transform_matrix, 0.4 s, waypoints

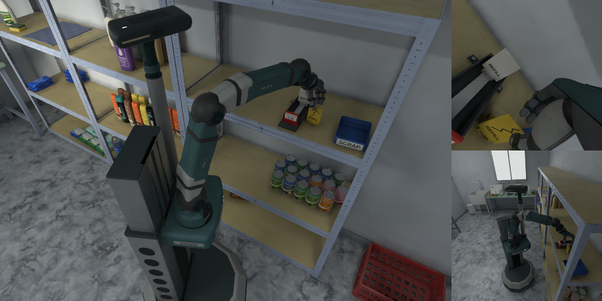R 501 390 106, 28 -6 -96, 51 86 10, 28, tips 15 24 124, 21 68 125, 5 67 125. Base. Camera 270 -601 768, -10 72 -69, 99 12 -2
matrix: -0.814 0.509 0.281 0.501 0.515 0.855 -0.059 0.390 -0.270 0.096 -0.958 0.106; gripper: 0.028; thumb: 0.015 0.024 0.124; index: 0.021 0.068 0.125; middle: 0.005 0.067 0.125
base: 0.000 0.000 0.000

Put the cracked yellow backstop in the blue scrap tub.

matrix: -0.814 0.507 0.284 0.500 0.514 0.856 -0.057 0.390 -0.272 0.100 -0.957 0.088; gripper: 0.015; thumb: 0.015 0.030 0.124; index: 0.021 0.060 0.125; middle: 0.005 0.058 0.125
